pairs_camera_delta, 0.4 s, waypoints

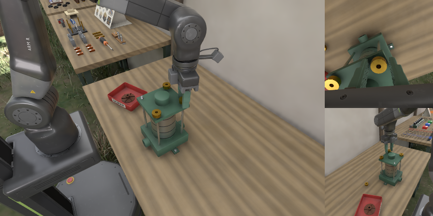R 67 -27 581, 4 72 70, 19 68 -71, 37. Camera 604, -4 -72 -70

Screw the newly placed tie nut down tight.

position x=+0 y=+0 z=+0 rotation rx=-2.2 ry=-40.0 rz=-38.7
